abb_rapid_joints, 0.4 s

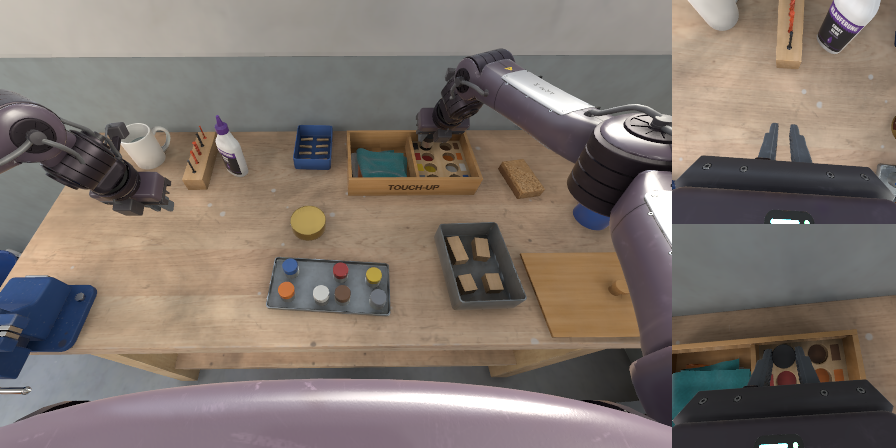R joints 83 22 -98 39 -51 -5 107, 768 -248 66, 49 0 -87, 1 -100 0, 31. L joints 78 75 -82 107 -70 -14 118, 509 361 105, 33 -1 -94, -1 -100 0, 16. Torso joints 788. Base. Head 0 56. Camera 128 1 607, 55 0 -83, 0 -100 0
T_ROB_R: MoveAbsJ [83.2,21.8,-97.8,38.7,-50.5,-4.7,107.3], vmax, fine, tool0;
T_ROB_R: g_MoveTo 30.7;
T_ROB_L: MoveAbsJ [77.5,75.1,-81.8,106.9,-69.8,-13.9,118.3], vmax, fine, tool0;
T_ROB_L: g_MoveTo 15.7;
Set_torso [788.0];
Set_base [0.0,0.0,0.0];
Set_head [0.0,56.0];

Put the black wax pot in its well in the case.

T_ROB_R: MoveAbsJ [82.2,20.7,-99.6,37.2,-48.8,-3.8,108.4], vmax, fine, tool0;
T_ROB_R: g_MoveTo 25.8;
T_ROB_L: MoveAbsJ [77.2,75.1,-82.0,106.8,-69.3,-14.1,118.2], vmax, fine, tool0;
Set_torso [791.0];
Set_base [0.0,0.1,0.0];
